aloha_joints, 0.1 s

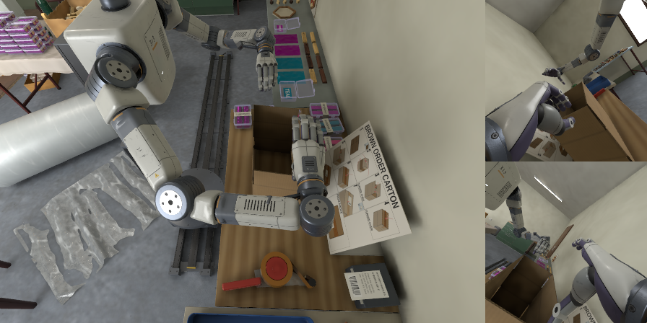R joints 44 46 -19 61 136 -100 -80, 544 -310 1196, -1 76 -65, 0 65 76, 96, tips 15 -36 106, 21 129 107, 4 130 108, -13 131 105, -31 125 83. L joints 31 37 -34 106 110 -59 -58, 461 37 1127, 0 -64 -77, -1 77 -64, 20, tips 15 -29 124, 21 -64 125, 4 -64 125, -12 -65 122, -28 -67 109. Torso joints 853. Base. Camera 434 -712 1719, -5 56 -82, 100 3 -5
[0.535, 0.644, -0.599, 1.850, 1.919, -1.028, -1.018, 0.21, 0.015, -0.029, 0.124, 0.021, -0.064, 0.125, 0.004, -0.064, 0.125, -0.012, -0.065, 0.122, -0.028, -0.067, 0.109, 0.772, 0.809, -0.339, 1.059, 2.371, -1.742, -1.394, 1.00, 0.015, -0.036, 0.106, 0.021, 0.129, 0.107, 0.004, 0.130, 0.108, -0.013, 0.131, 0.105, -0.031, 0.125, 0.083, 0.853, 0.000, 0.000, 0.000]

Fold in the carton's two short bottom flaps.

[0.535, 0.645, -0.600, 1.852, 1.917, -1.027, -1.016, 0.20, 0.015, -0.030, 0.124, 0.021, -0.064, 0.125, 0.004, -0.064, 0.125, -0.012, -0.065, 0.122, -0.028, -0.067, 0.109, 0.772, 0.810, -0.339, 1.060, 2.372, -1.743, -1.393, 1.00, 0.015, -0.036, 0.106, 0.021, 0.129, 0.107, 0.004, 0.130, 0.108, -0.013, 0.131, 0.105, -0.030, 0.125, 0.083, 0.853, 0.000, -0.001, 0.001]
